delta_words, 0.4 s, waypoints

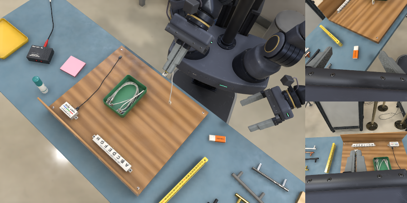R 66 535 347, -49 61 -62, -79 0 62, 2. L 352 748 306, -80 57 -18, 7 39 92, 110. Camera 870, 4 91 42, 100 -4 0

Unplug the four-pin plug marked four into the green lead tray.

R left 157 down 20 away 19 tipnear 1 tipleft 1 open 1 L right 0 tipaway 0
